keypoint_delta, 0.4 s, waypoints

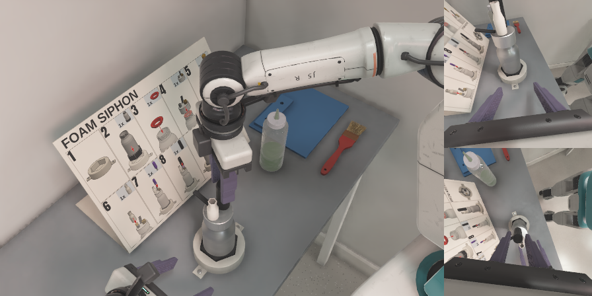R -3 677 458, 0 100 0, 36 0 -93, 38. L -72 845 353, 47 69 55, 76 0 -65, 86. Base. Camera 909, -1 78 63, 100 1 0

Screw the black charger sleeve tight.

R500493500502500495498500504 L500500500
